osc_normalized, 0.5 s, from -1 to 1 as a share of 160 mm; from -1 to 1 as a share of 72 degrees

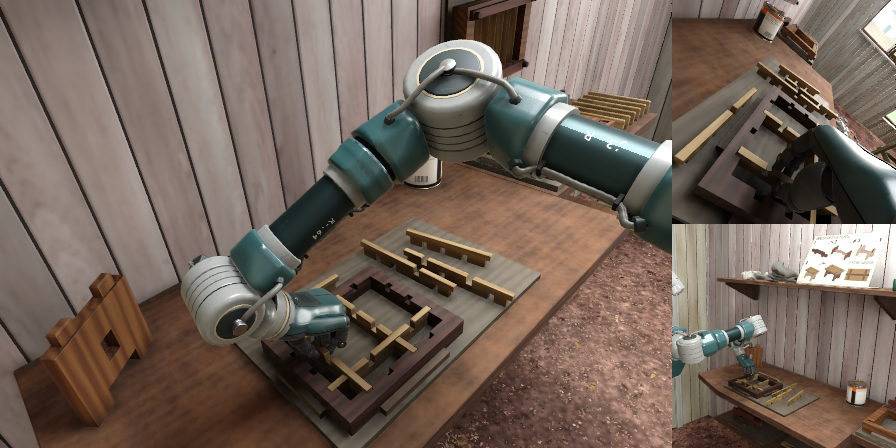R 522 -112 44, 0 -8 -100, -21 -98 8, 5, tips 14 37 125, 24 57 126, 6 57 125, -10 43 56, -22 42 51. Base. Camera 203 200 544, 54 -64 -55, -80 -60 -9

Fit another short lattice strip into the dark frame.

[-0.001, -0.005, -0.040, 0.005, 0.005, -0.004, 1.00, 0.000, 0.000, 0.000, 0.000, 0.000, 0.000, 0.000, 0.000, 0.000, 0.000, 0.000, 0.000, 0.000, 0.000, 0.000, 0.000, 0.000, 0.000]
